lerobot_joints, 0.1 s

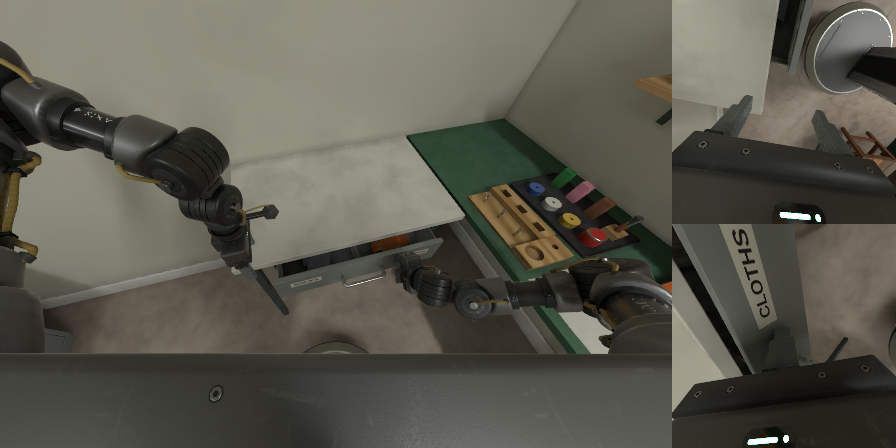R joints 45 46 -110 115 26 -58 -22, 449 -208 724, 66 18 -73, -70 -20 -69, 0. L joints 104 30 -115 137 -69 -4 119, 370 209 924, 0 0 -100, -96 -27 0, 84. Torso joints 737. Base. Head 0 55. Camera 120 -2 1422, 58 0 -82, 0 -100 0
{"right_j1.pos": 45.1, "right_j2.pos": 45.9, "right_j3.pos": -109.6, "right_j4.pos": 115.3, "right_j5.pos": 25.8, "right_j6.pos": -57.6, "right_j7.pos": -22.2, "right_grip.pos": 0, "left_j1.pos": 104.4, "left_j2.pos": 29.9, "left_j3.pos": -115.1, "left_j4.pos": 137.5, "left_j5.pos": -69.0, "left_j6.pos": -4.3, "left_j7.pos": 119.5, "left_grip.pos": 76, "t1.pos": 736.8, "forward.pos": 0.0, "left.pos": 0.0, "turn_left.pos": 0.0, "pan.pos": 0.1, "tilt.pos": 55.0}

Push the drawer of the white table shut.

{"right_j1.pos": 45.0, "right_j2.pos": 43.0, "right_j3.pos": -107.7, "right_j4.pos": 109.2, "right_j5.pos": 29.9, "right_j6.pos": -52.8, "right_j7.pos": -24.8, "right_grip.pos": 0, "left_j1.pos": 104.1, "left_j2.pos": 30.0, "left_j3.pos": -115.2, "left_j4.pos": 137.0, "left_j5.pos": -68.9, "left_j6.pos": -4.4, "left_j7.pos": 118.9, "left_grip.pos": 76, "t1.pos": 737.5, "forward.pos": 0.0, "left.pos": 0.0, "turn_left.pos": 0.0, "pan.pos": 0.0, "tilt.pos": 54.9}
